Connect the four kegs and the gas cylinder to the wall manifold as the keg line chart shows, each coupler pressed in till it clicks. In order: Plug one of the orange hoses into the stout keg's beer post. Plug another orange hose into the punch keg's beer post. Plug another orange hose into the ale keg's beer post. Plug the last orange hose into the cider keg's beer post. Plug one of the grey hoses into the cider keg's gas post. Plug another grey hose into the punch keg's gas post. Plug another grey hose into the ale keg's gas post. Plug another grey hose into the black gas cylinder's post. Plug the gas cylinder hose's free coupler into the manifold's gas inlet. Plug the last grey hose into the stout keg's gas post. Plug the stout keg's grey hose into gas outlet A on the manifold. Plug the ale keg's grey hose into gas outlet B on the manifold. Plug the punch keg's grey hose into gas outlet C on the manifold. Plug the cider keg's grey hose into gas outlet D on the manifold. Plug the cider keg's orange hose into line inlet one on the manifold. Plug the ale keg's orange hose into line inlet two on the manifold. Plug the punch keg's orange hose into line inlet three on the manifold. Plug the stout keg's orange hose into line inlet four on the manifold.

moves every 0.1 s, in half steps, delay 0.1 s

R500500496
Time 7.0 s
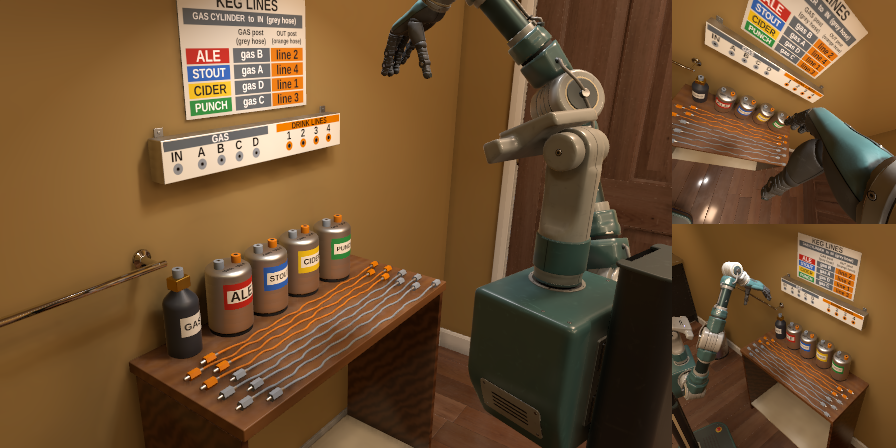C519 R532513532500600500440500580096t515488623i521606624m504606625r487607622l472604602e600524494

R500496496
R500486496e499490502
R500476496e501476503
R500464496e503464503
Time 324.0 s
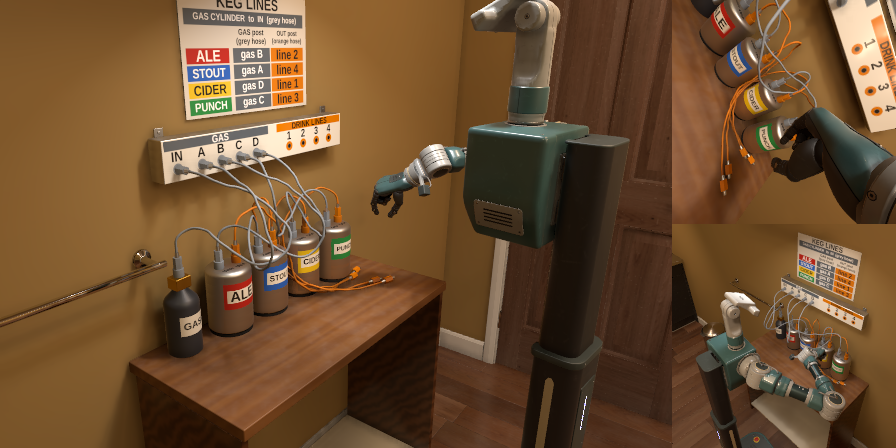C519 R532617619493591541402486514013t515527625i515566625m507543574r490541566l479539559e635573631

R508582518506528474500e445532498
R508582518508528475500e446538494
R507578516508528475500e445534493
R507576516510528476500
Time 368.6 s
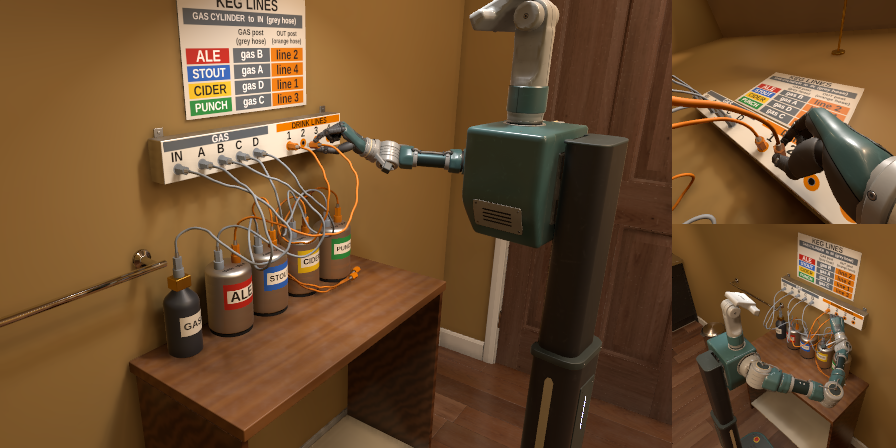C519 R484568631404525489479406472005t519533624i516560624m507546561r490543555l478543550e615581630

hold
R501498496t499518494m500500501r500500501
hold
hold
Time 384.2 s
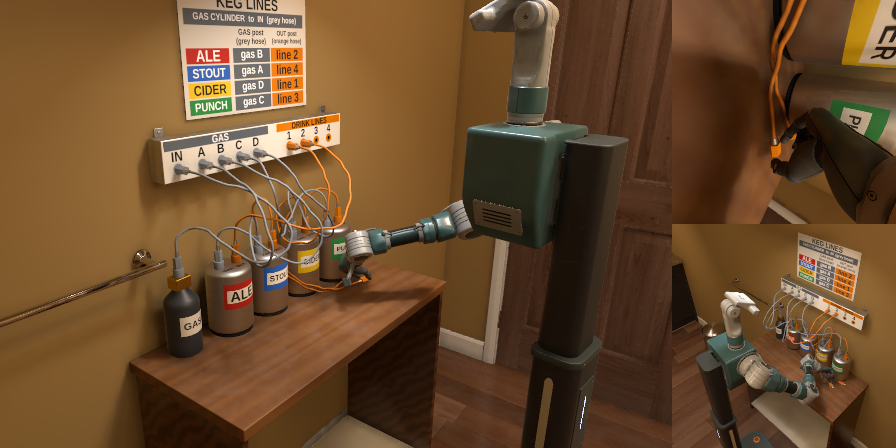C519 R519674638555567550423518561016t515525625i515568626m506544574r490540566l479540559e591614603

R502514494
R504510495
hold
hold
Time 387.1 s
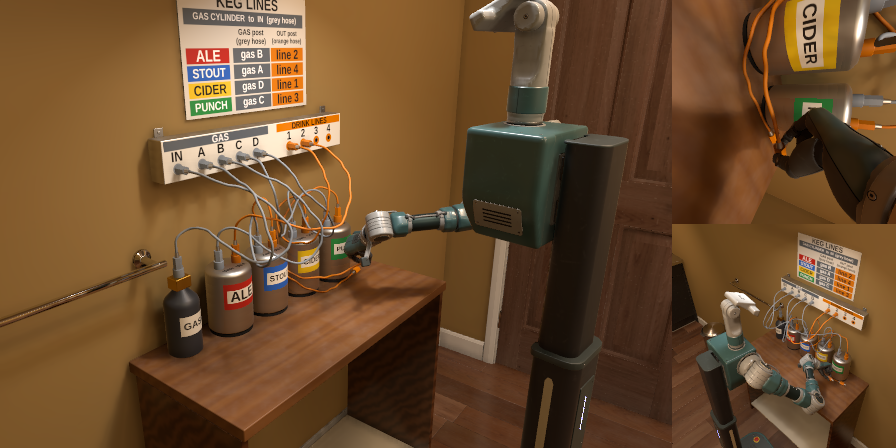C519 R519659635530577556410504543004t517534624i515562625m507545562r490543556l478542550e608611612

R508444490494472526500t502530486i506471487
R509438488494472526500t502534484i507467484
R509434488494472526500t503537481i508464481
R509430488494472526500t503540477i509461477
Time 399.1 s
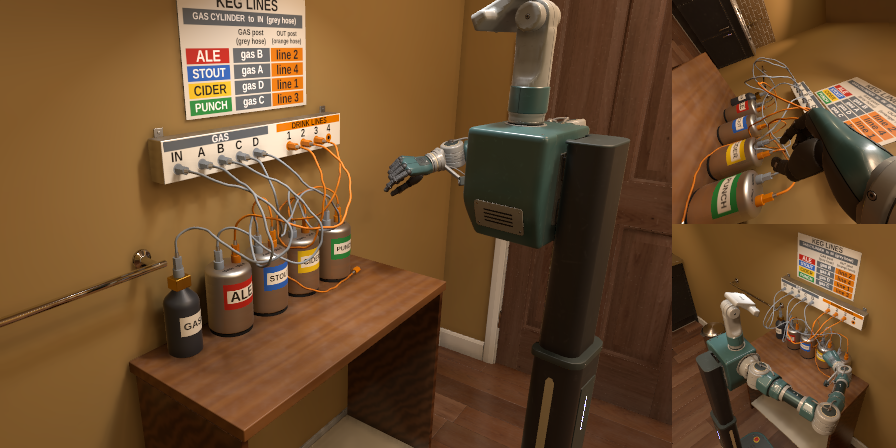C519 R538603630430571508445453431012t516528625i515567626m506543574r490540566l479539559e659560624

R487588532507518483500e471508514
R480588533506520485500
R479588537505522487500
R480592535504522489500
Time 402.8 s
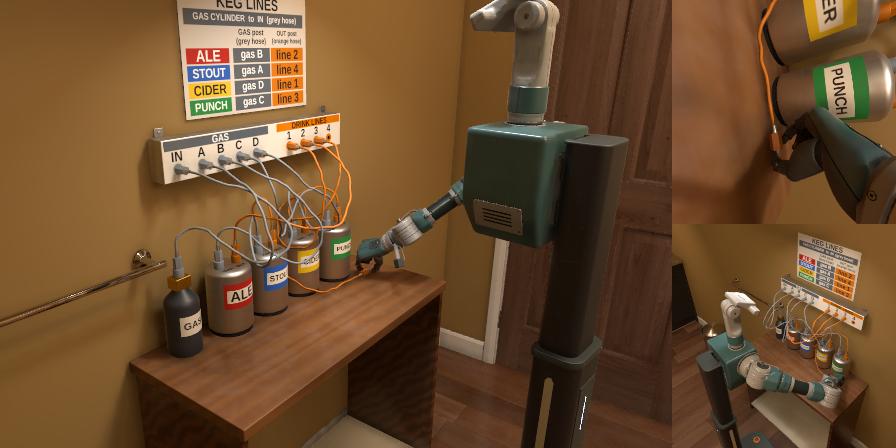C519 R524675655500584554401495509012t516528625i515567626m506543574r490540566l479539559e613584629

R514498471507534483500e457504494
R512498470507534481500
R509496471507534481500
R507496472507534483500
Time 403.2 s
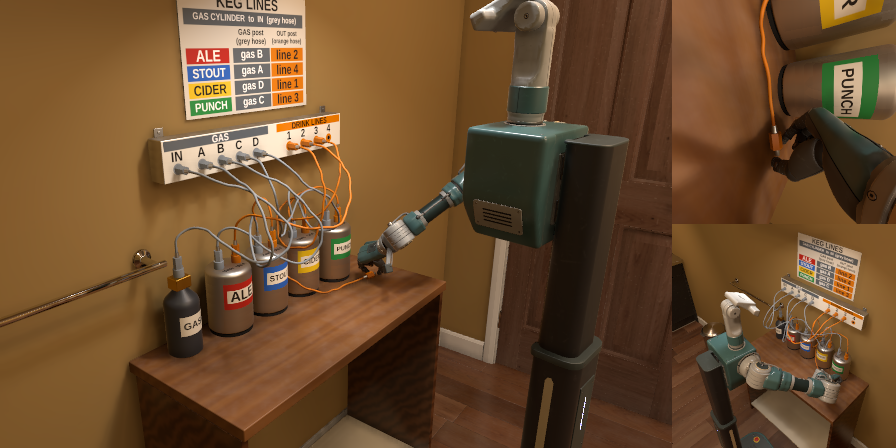C519 R528675650523580555406505532012t516528625i515567626m506543574r490540566l479539559e606585628

R504488480508534484500
R494478487509534482500
R484476485507532483500
R475480475505526487500
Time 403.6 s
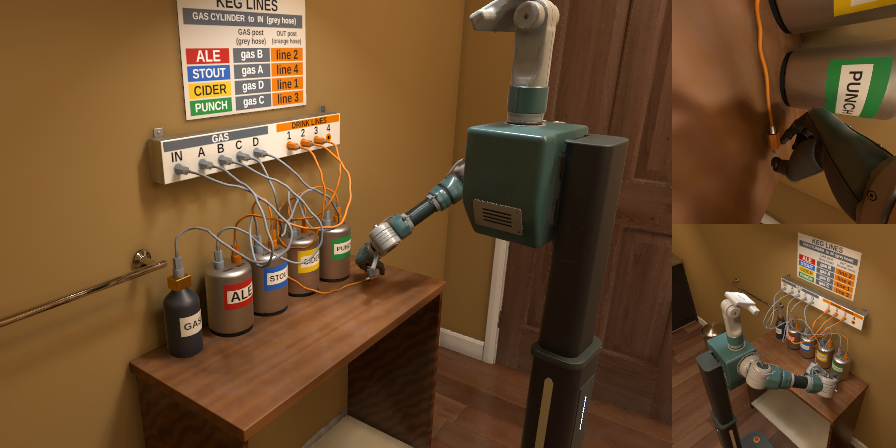C519 R529673646546573551417513555012t516528625i515567626m506543574r490540566l479539559e596588624

R476488467504518491500e445506476
R480492468503512493500
R485494477502508494500
hold
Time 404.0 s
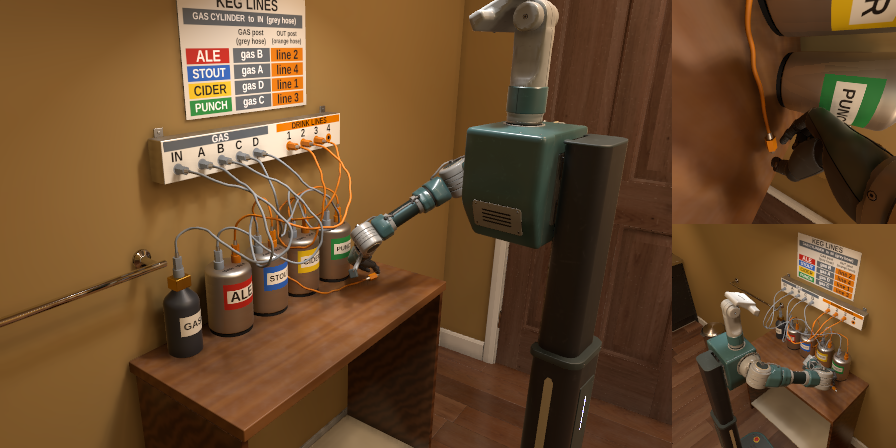C519 R525670640558568545427518566012t516528625i515567626m506543574r490540566l479539559e585589620

hold
hold
hold
R500504504
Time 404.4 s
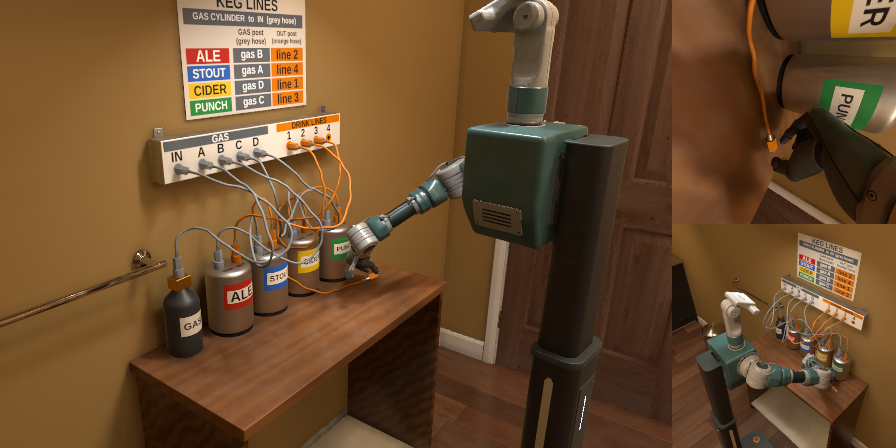C519 R524669639560567544429519568012t516528625i515567626m506543574r490540566l479539559e583589619

R502510512500498500500
R504518517500496500500
R504524517500496500500
R504530510500496500500
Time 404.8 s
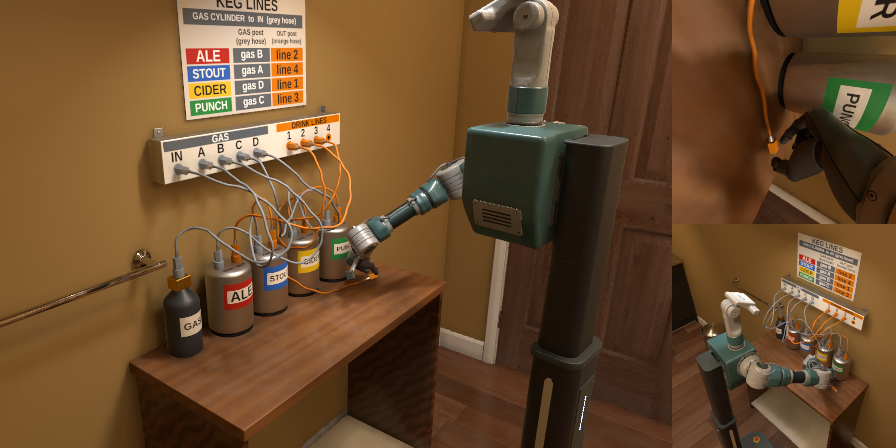C519 R525672641559567545428519567012t516528625i515567626m506543574r490540566l479539559e584590618

R502530501
R502522494
R502512494
hold
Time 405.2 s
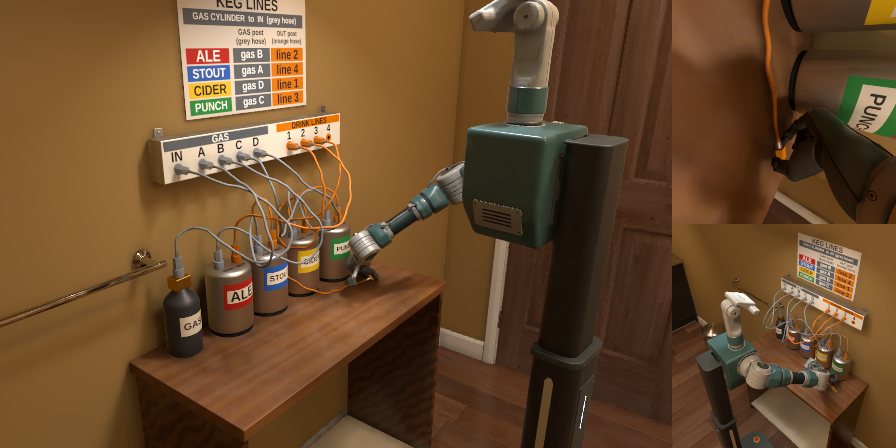C519 R525677643558567546427519566012t516528625i515566626m506543574r490540566l479539559e584593617

hold
Rt500506500i501494500
R504508495
Rt500506500i501494500
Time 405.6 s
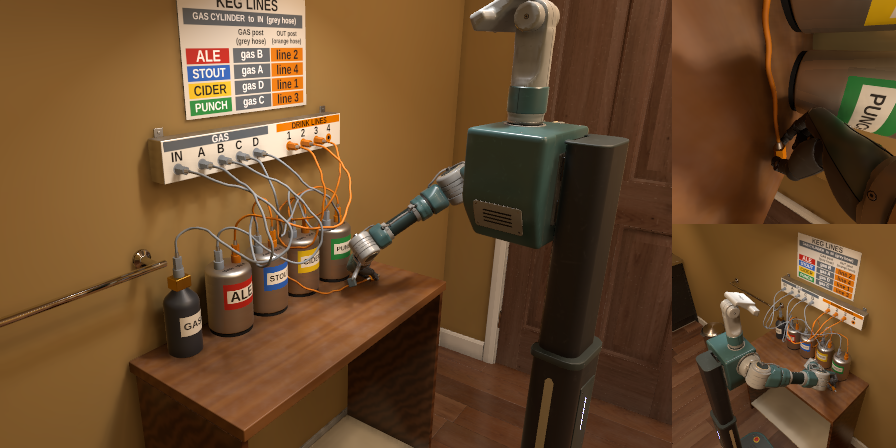C519 R525677643558567547427518566009t516530625i515565626m506543574r490540566l479539559e584593617

Rt500502499i501496499
Rt501517494i503481494m500500499r500500498l500500499
Rt503532485i506467484m500500497r500500497l500500497
Rt505540478i509458476r500500497
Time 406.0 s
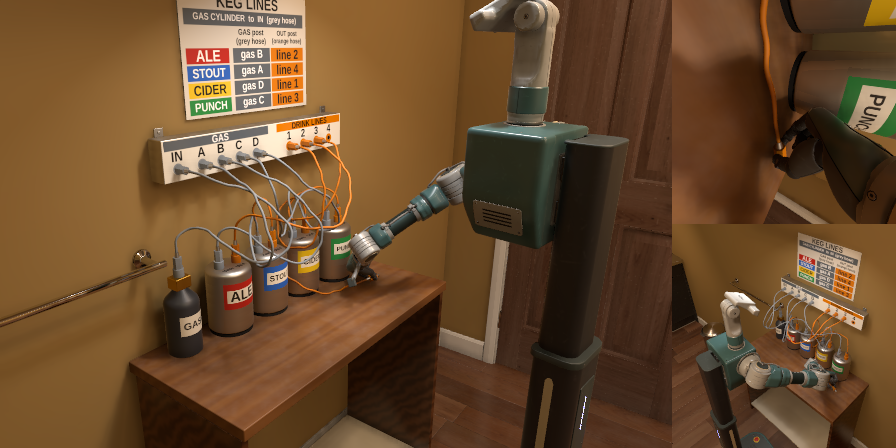C519 R525677643558567547427517566005t516534624i515563626m506543573r490540565l479539559e584593617

Rm500500497r500500497l501501497
Rt505538480m500500497r500500497
Rm500500497r500500497l501501498
R505506493m500500497r500500497l500500498
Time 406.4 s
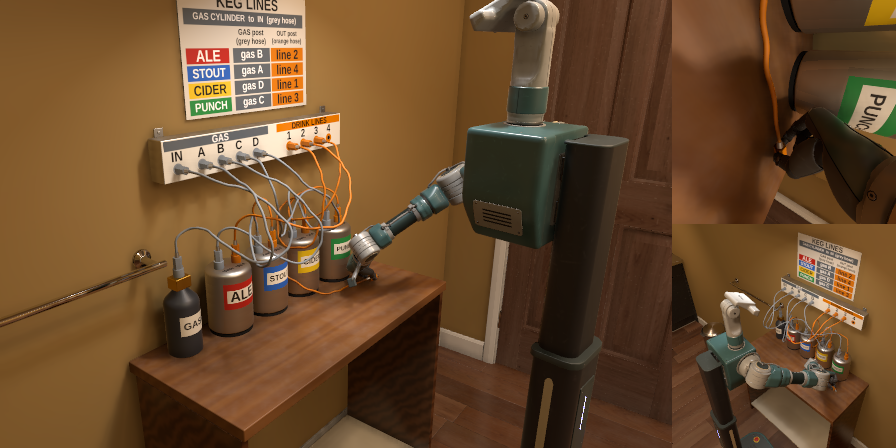C519 R525677643558567547427518566003t516535624i515562625m506544569r490540561l479540555e584593617

R505502493
R503494493m500500497r500501497l500500498
R503480493
R500462494497498501500t504535482i508462479m500500497l500501498
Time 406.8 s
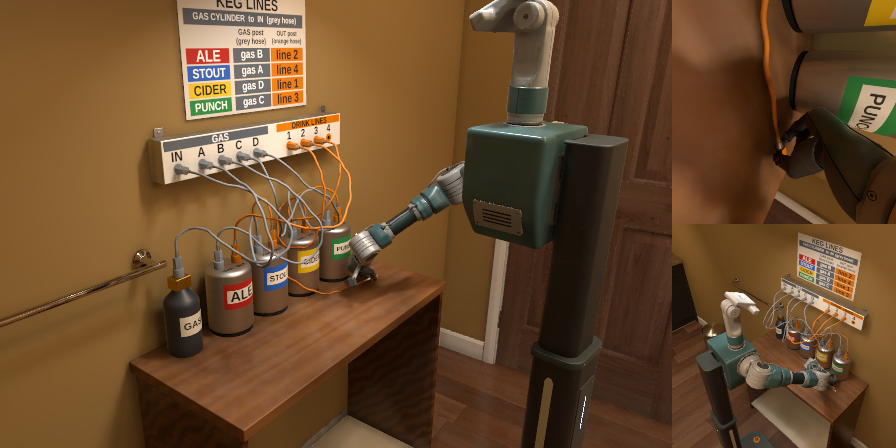C519 R525677642558567546427519565003t516535624i515562625m506544566r490540558l479540553e584593617

R498450493496496505500t503528487i506469485m500500497r500501498l500501498e518466524
R500444494492492510500t501520492i504476490e531460531
R503444493488488515500t501517494i503480493m500501498l500501499e546460535
R505444493484484519500t501520492i504478491r499502499e563462538
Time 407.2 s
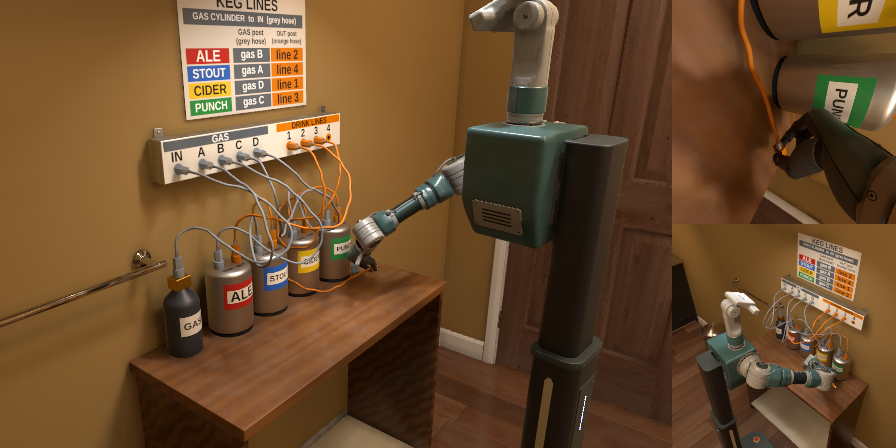C519 R525667642553572546423518561004t516534624i515562625m506544563r490541556l478542551e588587622

R507444494482480523500t502521492m500501500e574462536
R507444494481478527500t503525490i505474489e582462532
R507442492482480529500t502521493i504479492e584464527
R507440492484480530500t502525490i505475489
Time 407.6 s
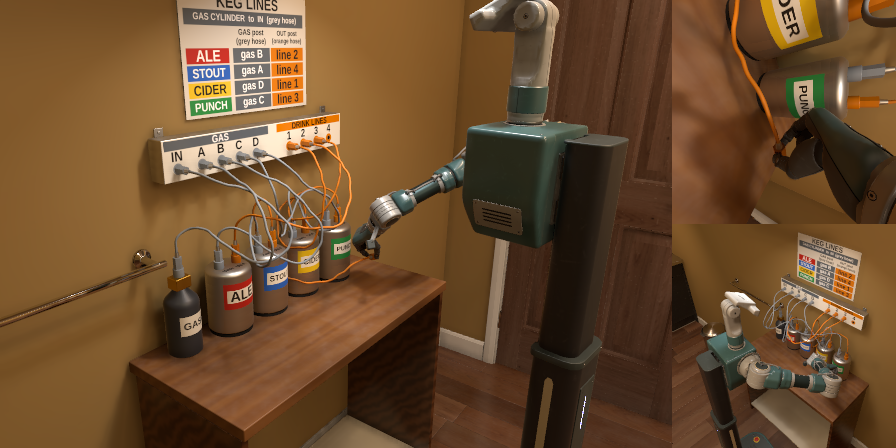C519 R526656641533585542413510548004t516533624i515561625m507545562r490543555l478542550e603579629

R509436493484480530500t502529487i505471487
R509434493486482531500t503533484i506468484
R509432493487482532500t504537481i508465481
R509432493487482533500t503535482i506465481
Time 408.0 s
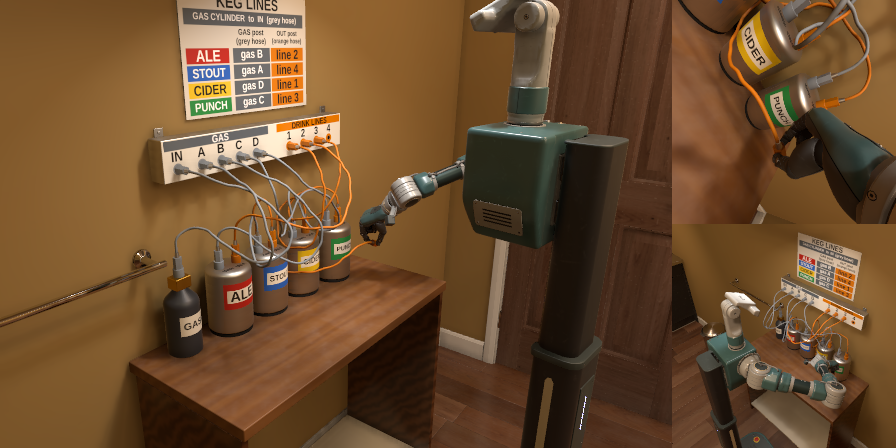C519 R526643639508593535407495535004t516534624i516561625m507545562r490543555l478542550e621573632

R509432493489482534500t502528488i505471487
R509430493490482535500t503532485i507468484e577474490
R507428492491482533500t504536482i507464481
R507426494493482534500t504539478i508461477
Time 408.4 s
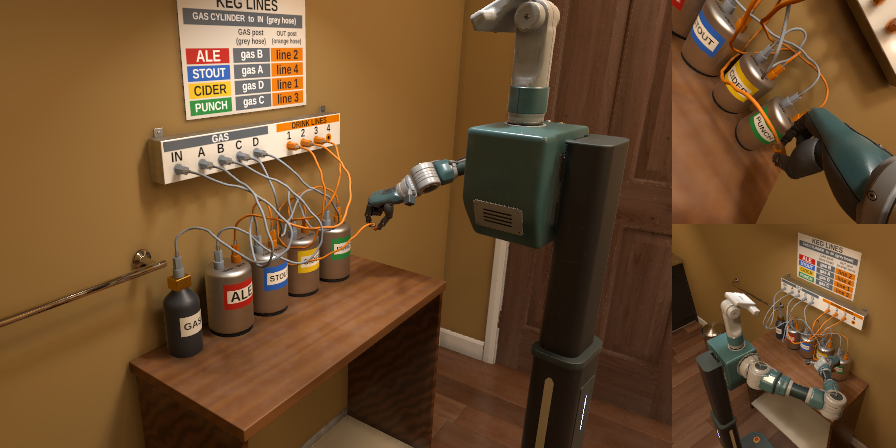C519 R527629638481594527406474524004t516534624i515561625m507545562r490543555l478542550e637568631

R506426496495482535500t504536482i508465481
R506426496498482533500t504539479i508461478
R503426497498480533500
R501424498499480534500t504536481i508464480
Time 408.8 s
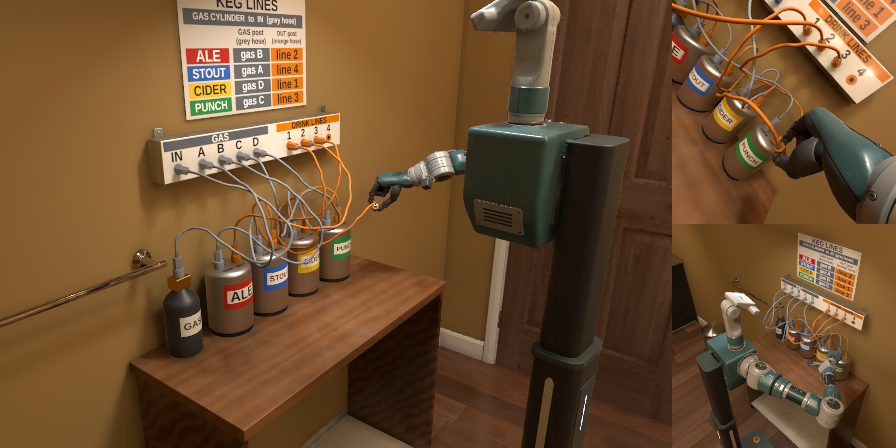C519 R528613637456587521413453513004t516534624i515561625m507545562r490543555l478542550e649564628

R500422500501480535500t503530486i506469485
R500422500504480534500t504534483i507466482
R499424502504480534500t504537480i508463479
R499426502506478535500t505539479i509461478
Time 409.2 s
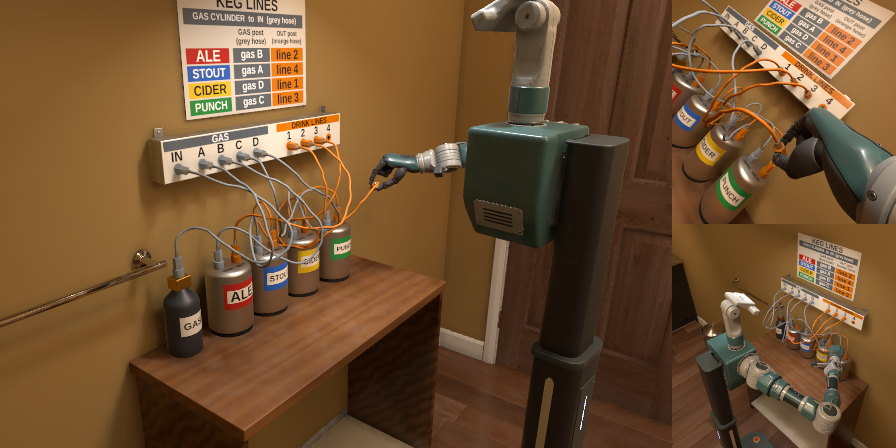C519 R527597637434574514425433500004t516534624i515561625m507545562r490543555l478542550e657564625

R497428501506478533500
R493430506506480533500
R486434509506480535500
R476444516504480534500
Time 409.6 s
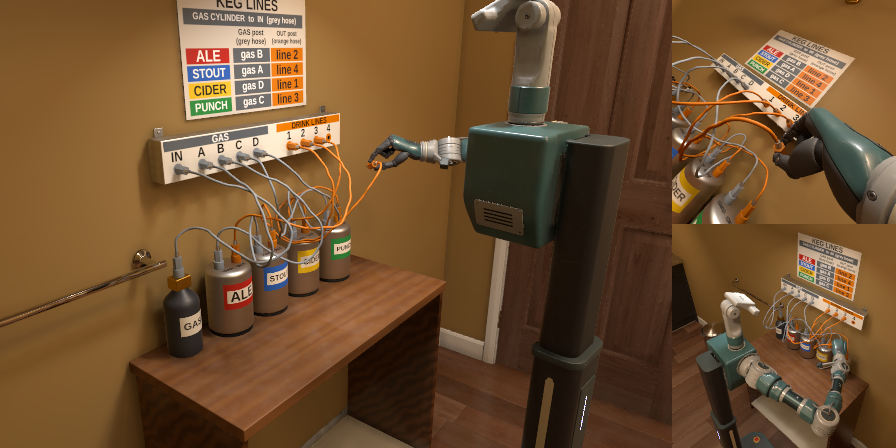C519 R525581638417556505444418487004t516534624i515561625m507545562r490543555l478542550e658567623

R465452523502480533500
R454462529501482535500
R446470534499484534500
R442478537499488530500
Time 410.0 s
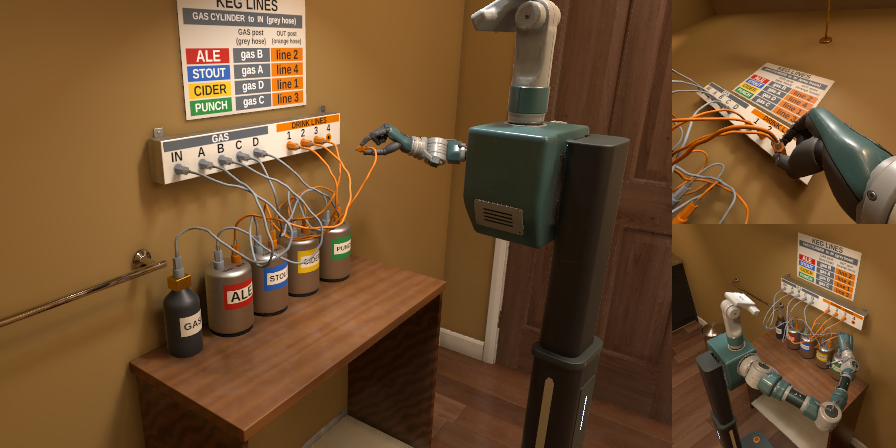C519 R517572644406534494468408480004t516534624i515561625m507545562r490543555l478542550e648574627

R444484538499492523500
R450490534500494517500
R459494527
R469496518500500504500
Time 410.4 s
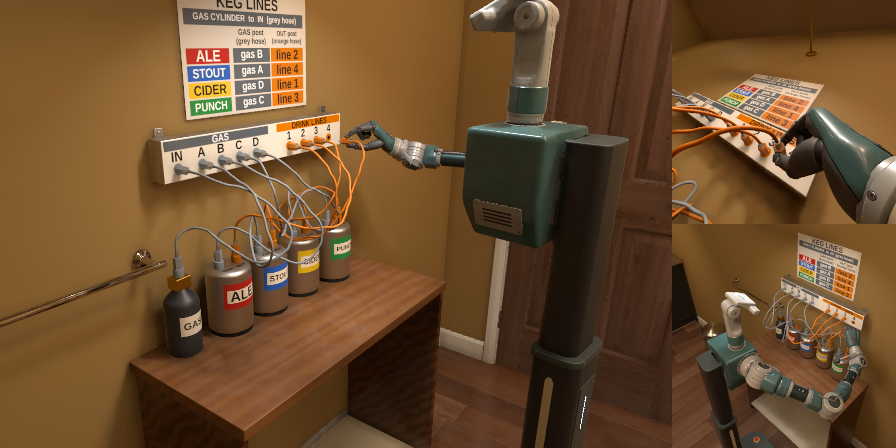C519 R506568652403519487484404479004t516534624i515561625m507545562r490543555l478542550e631581629

R481498510
R490498504
Rt504536481i508464480
Rt504533484i507467483
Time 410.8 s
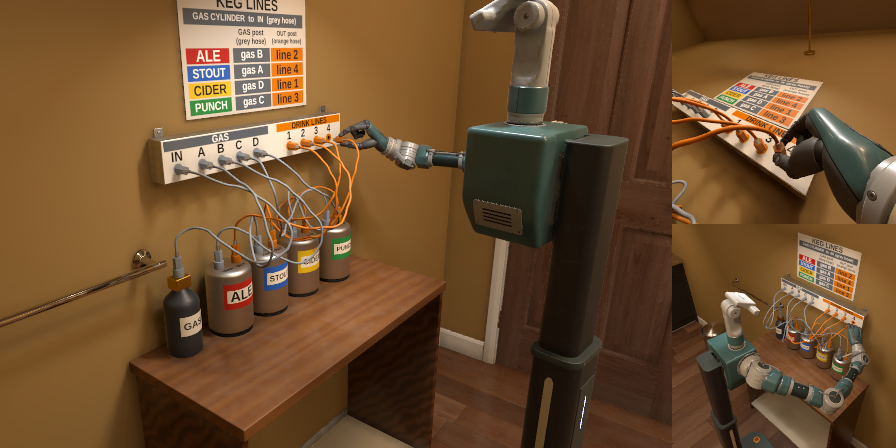C519 R502568655402518488485403479004t516534624i515561625m507545562r490543555l478542550e624581630

R500498496t503529487i506471486
Rt502526489i505475489
Rt501519493i503481493
hold
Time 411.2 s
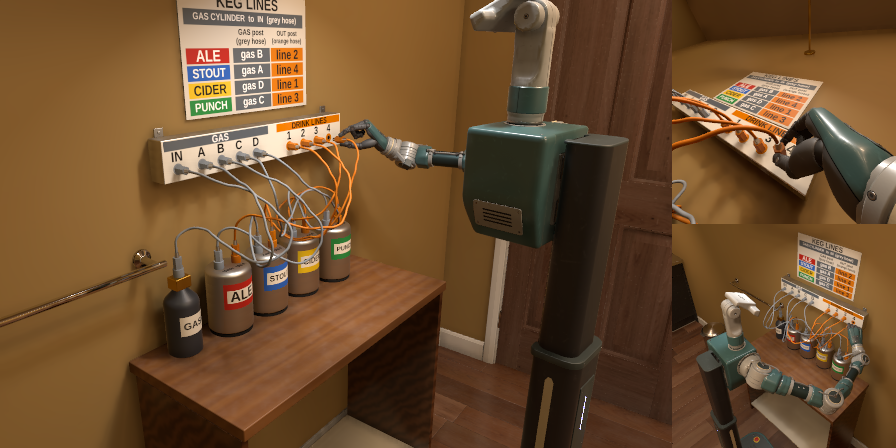C519 R502568655402518488484403479004t516534624i515561625m507545562r490543555l478542550e624581630

Rt502519493
R500500494
hold
R500498496
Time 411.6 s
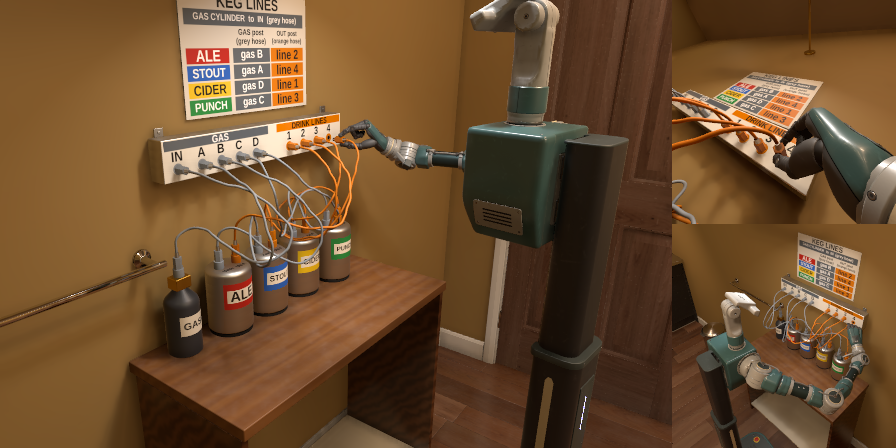C519 R502568654402518488484404479005t515533624i515561625m507545562r490543555l478542550e624581630

hold
hold
hold
hold
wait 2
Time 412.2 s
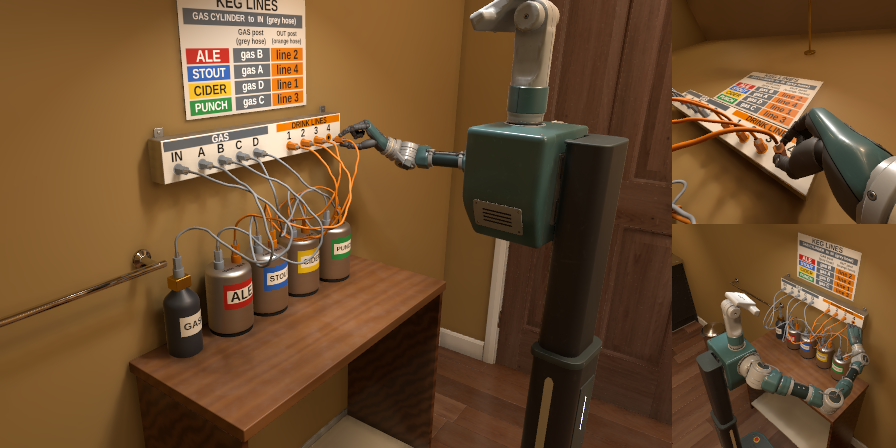C519 R502568655402518488484403479005t515533624i515561625m507545562r490543555l478542550e624581630

hold
hold
hold
hold
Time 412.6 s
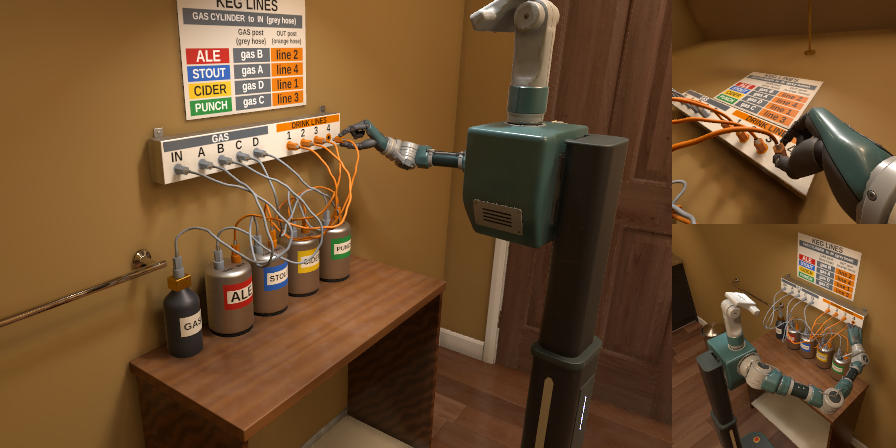C519 R502568655402518488484403479005t515533624i515561625m507545562r490543555l478542550e624581630

hold
hold
hold
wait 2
Rt503520493i503482494r500500501
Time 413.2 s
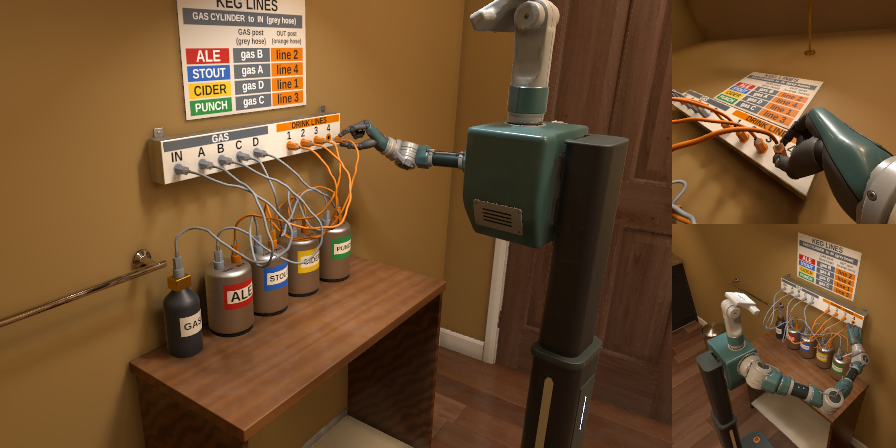C519 R502568655402518488484403479005t515533624i515561625m507545562r490543555l478542550e624581630

hold
hold
hold
hold
hold
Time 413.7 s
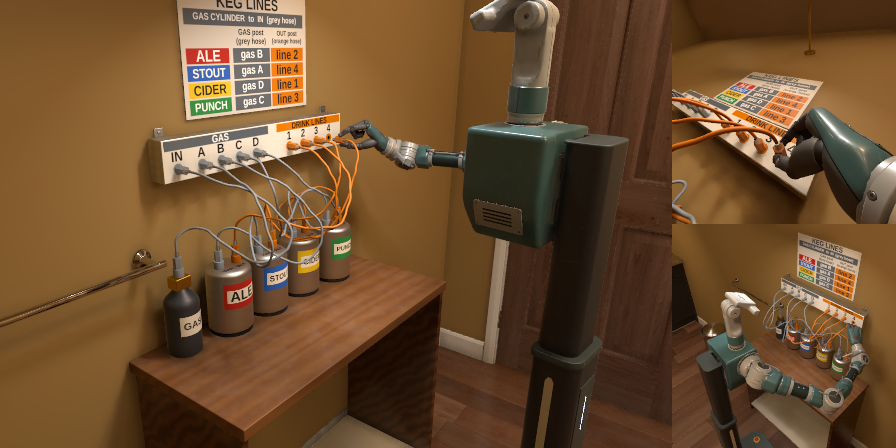C519 R502568655402518488484403479005t515533624i515561625m507545562r490543556l478542550e624581630

hold
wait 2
R496498500501496503500
R490496504505492504500
R485496505506492507500t504522492i504480492
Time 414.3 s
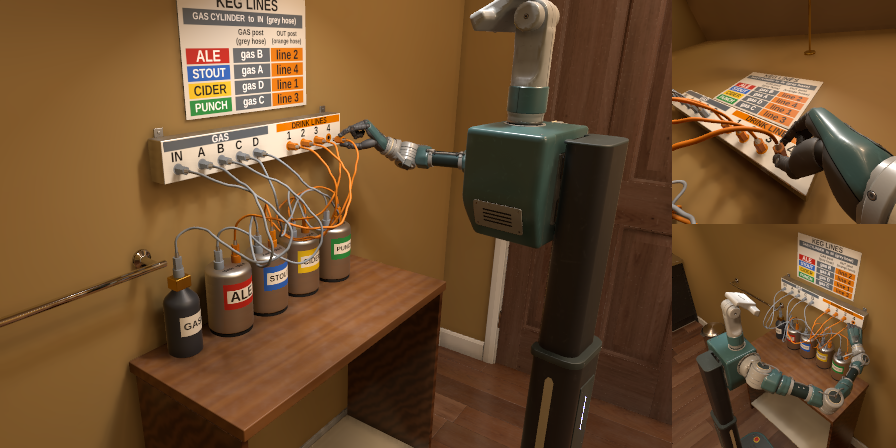C519 R502568655402518487485403479005t515533624i515561625m507545562r490543556l478542550e623581630

R487496506504494506500t505526489i505476489
R493498502503496503500t505530487i505472487
Rt504524491i504480492r500501499
Rt502521492i503483494
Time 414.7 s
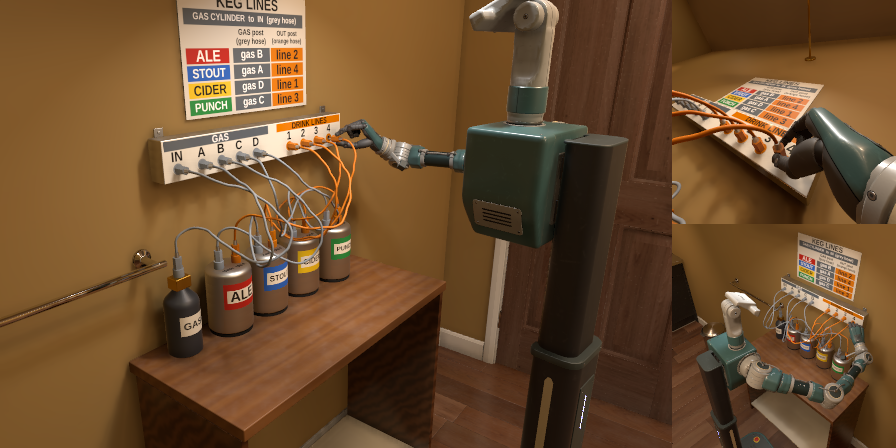C519 R499568656403515483490404475005t517533624i516560625m507545562r490543556l478542550e616581630

hold
hold
hold
hold
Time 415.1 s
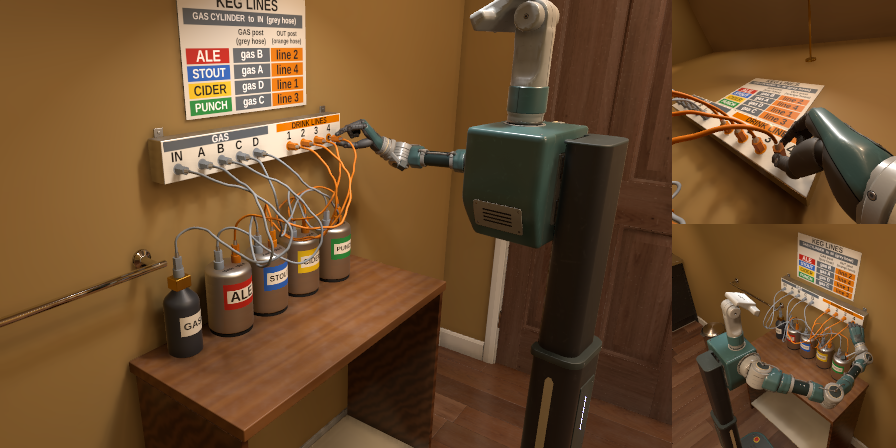C519 R500568656403515483490404475005t517533624i516560625m507545562r490544555l478542550e616581630

hold
hold
hold
hold
hold
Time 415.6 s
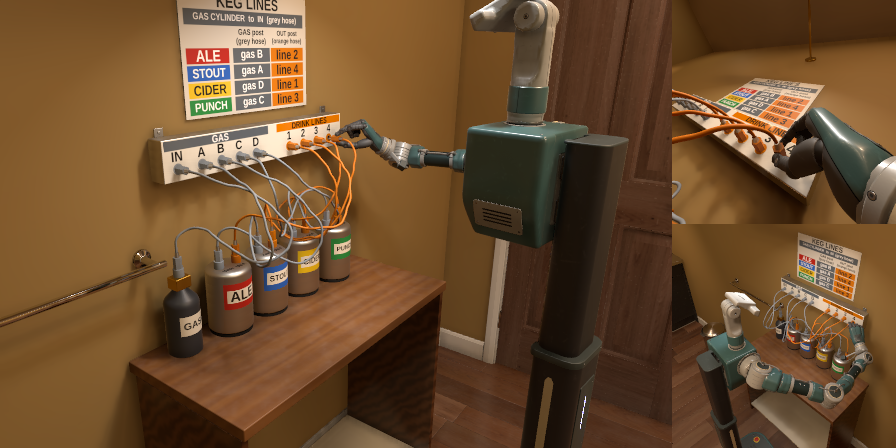C519 R500568656403515483490404475005t517533624i516561625m507545562r490544555l478542550e616581630

hold
hold
hold
hold
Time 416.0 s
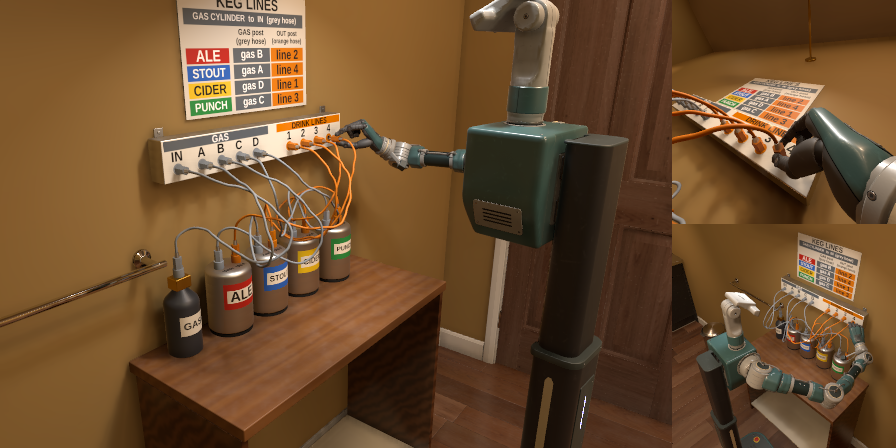C519 R500568656403515483490404475005t517533624i515561625m507545562r490544555l478542550e616581630

hold
hold
hold
hold
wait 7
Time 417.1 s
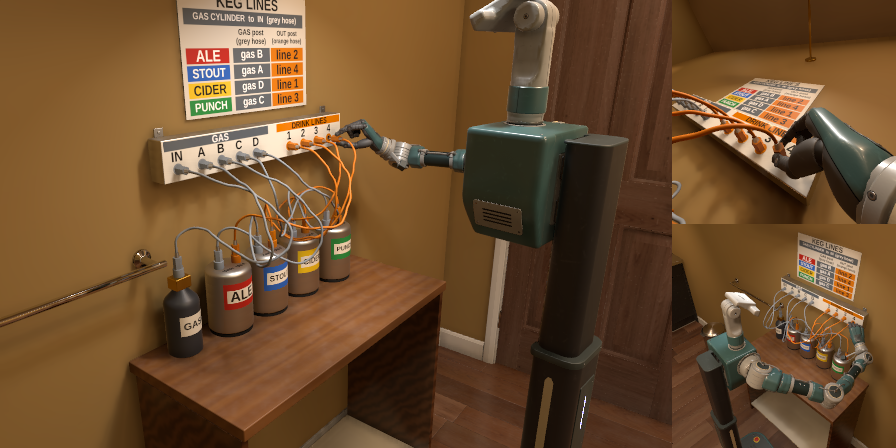C519 R500568656403515483490404475005t517533624i515561625m507545562r490544555l478542550e616581630

hold
Rt501520492
hold
hold
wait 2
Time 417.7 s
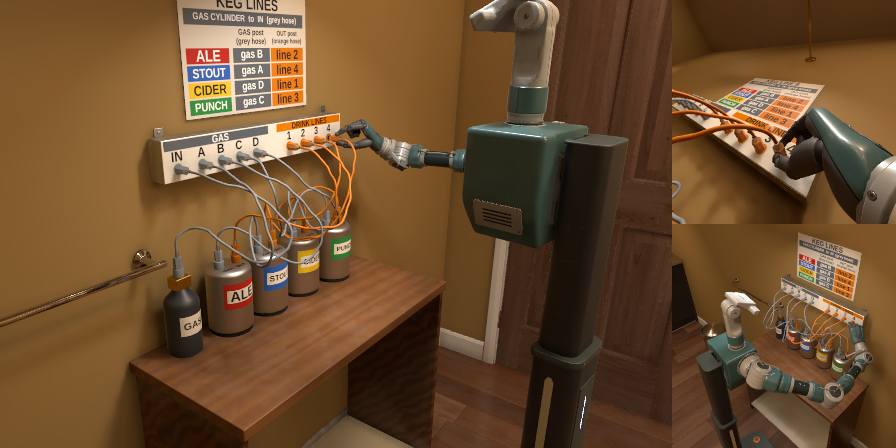C519 R500568656403515483490404475005t516533624i515561625m507545562r490544555l478542550e616581630

R498498499501494503500
R495498502504490506500
R491498505t503522492i504480492
R490500503t503526490i504476490
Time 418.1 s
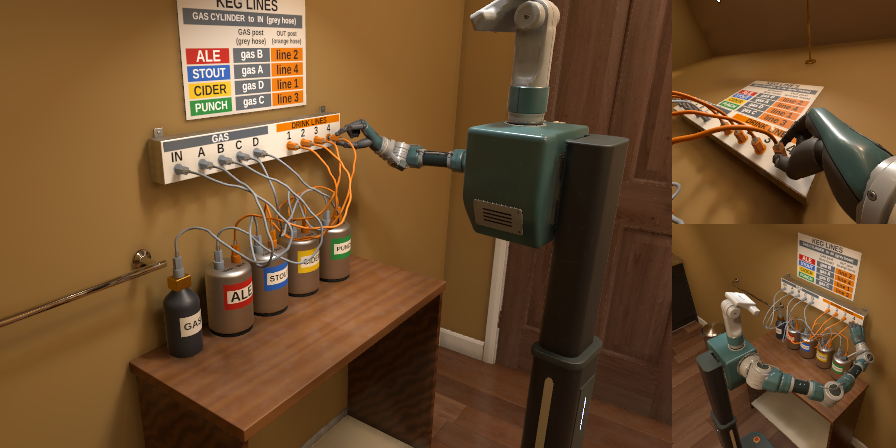C519 R499567657403513480493404473005t516533624i515561625m507545562r490544555l478542550e613580630

R493498502t503522492i503480492
R493496502t501522492
R491496501t501527489i498476489
R488500502t502530487i503473487
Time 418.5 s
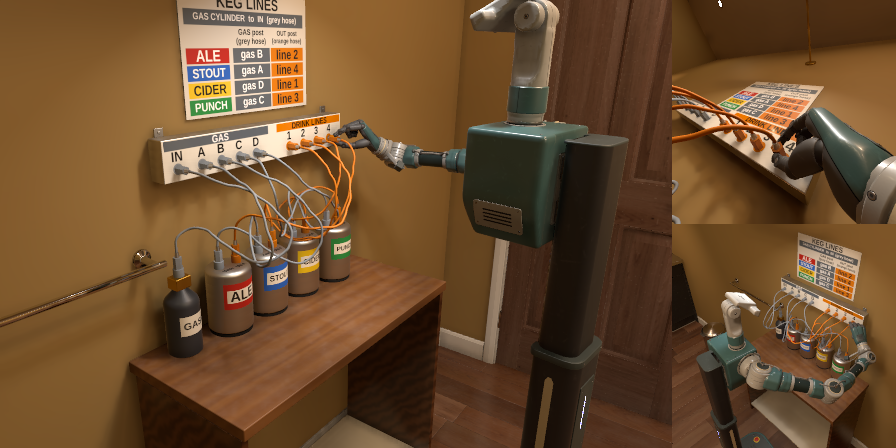C519 R498568658403512479494404473005t518533624i518560625m507545562r490544555l478542550e610580630

Rt503534484i505469484
R495500502t504537481i506466481
Rt504541478i507463478
Rt504540478
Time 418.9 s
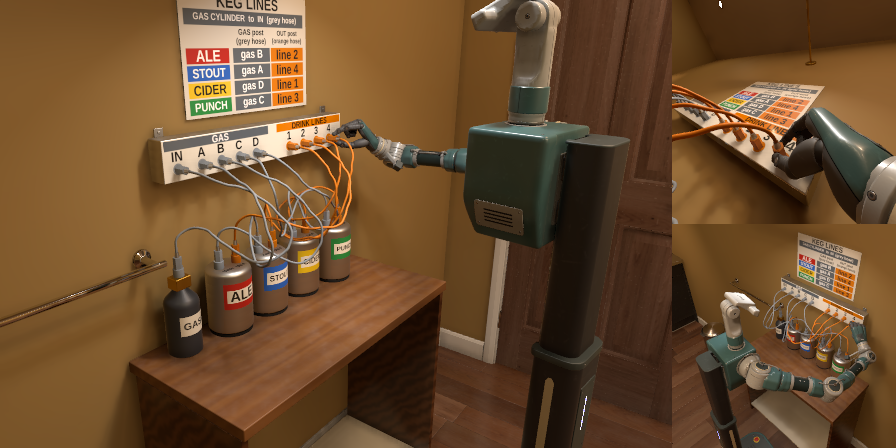C519 R497568659403512479494404472004t518533624i516560625m507545562r490544555l478542550e608580630

hold
Ri508463478
hold
hold
R492502503
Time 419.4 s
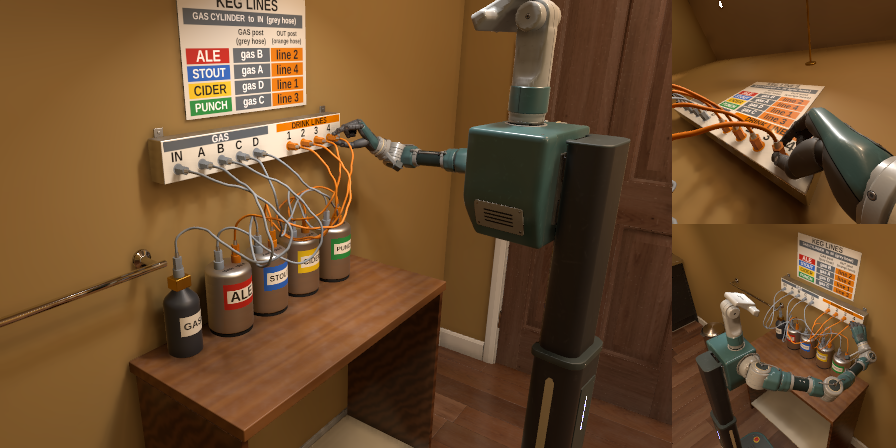C519 R497568659403512478494404472003t519534624i516560625m507545562r490544555l478542550e608580630

R489504506
R486506509
R482508512t501539479
R480508513
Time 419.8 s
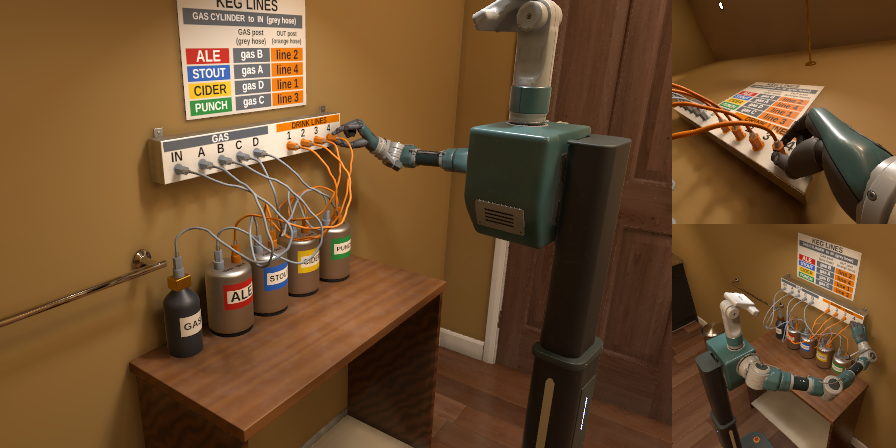C519 R497568659403512478495404472003t520535624i516560625m507545562r490544555l478542550e606580629

R479510515
R483508510
hold
hold
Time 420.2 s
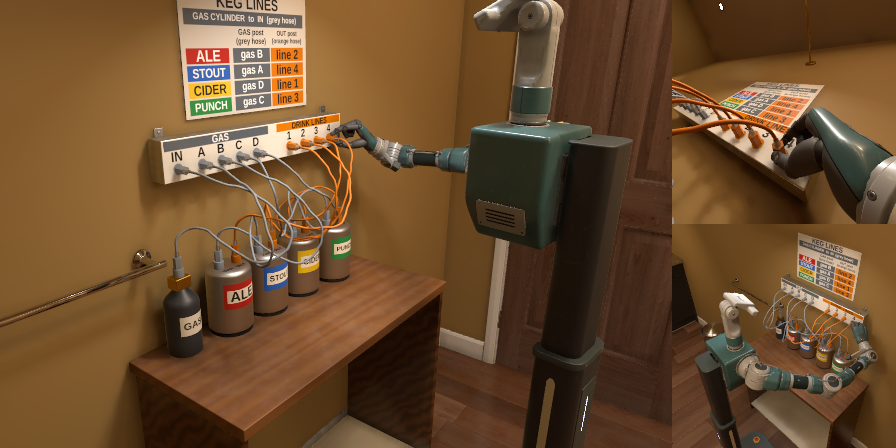C519 R496568660403512478495404472003t520535623i516561625m507545562r490544555l478542550e602579629

R486506507t500521492i504479492
R489504506t499500500i500499500
R492502503t499499500i499501500
R496500499t498498500i499501500
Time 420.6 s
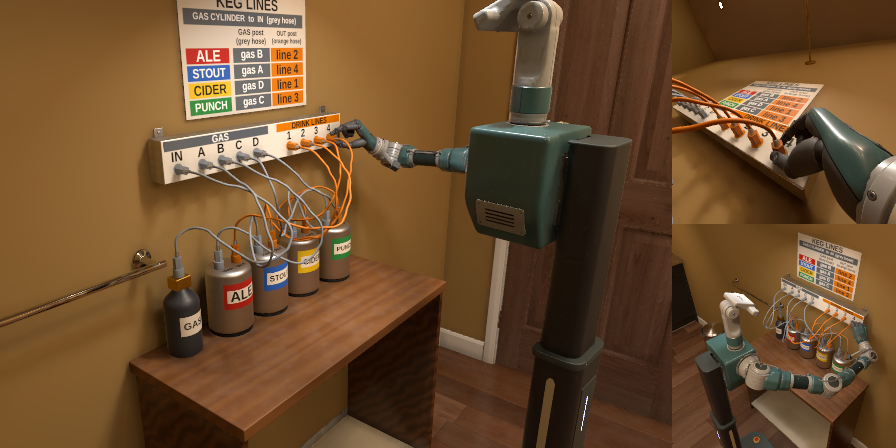C519 R495568661403512478494404472004t521534624i517563626m507545562r490544555l478542550e603579629

R506498491t499498500i499500500
R513494488t500497500i500501499
R518492492t498490500i499507499m500499504r500498504l501498502
R525494497t497486500i500513499r500499504l501498505
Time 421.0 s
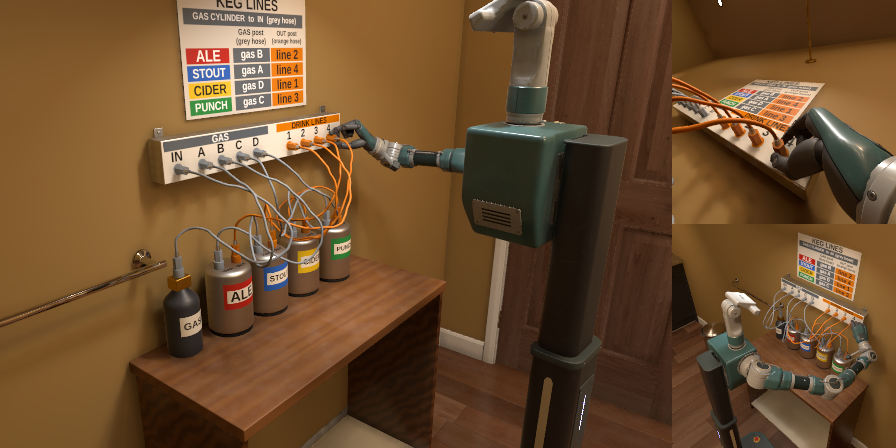C519 R496568660403513479494404473008t520531624i515565625m507545563r490544555l478542550e606580630

R536496497t497489500i500509500m500498508r500499505l501497505
R546498492t497494501m500499507r500499502l500499505
R560502479m500500506r500497504
R568506464m500501504r500499505l500500503
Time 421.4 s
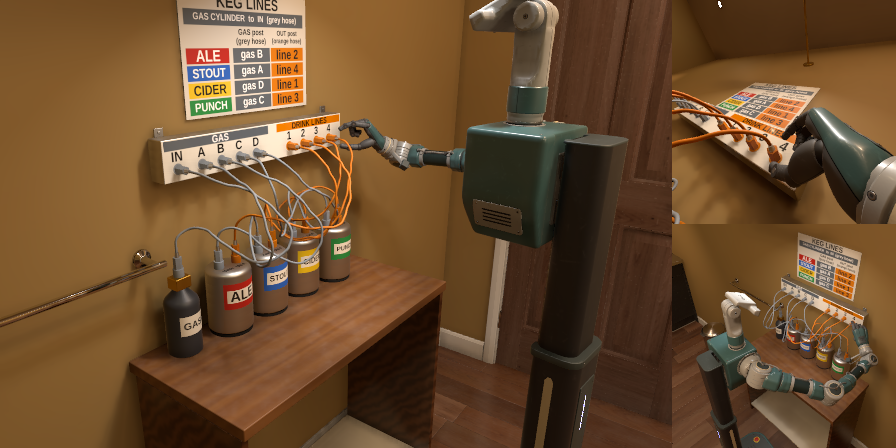C519 R504568660403513479493404473025t516519624i515575625m507543571r490542561l479539556e613580630

R574510450t499500500r500499505
R574514437r500500502l500500502
R576520429r500500501
R574522426l501500501
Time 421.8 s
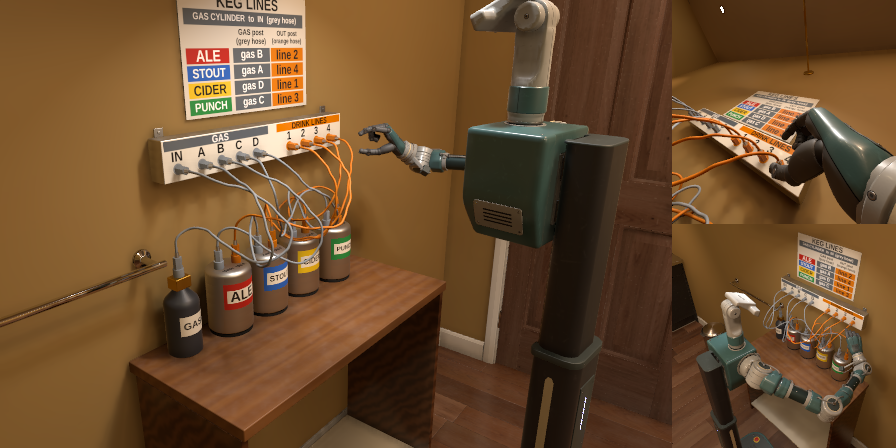C519 R519570650403513480493404473026t515519625i515575625m507544574r490540566l478539559e633582628

R574520428e589482477
R571518429
R563516439
R550514449
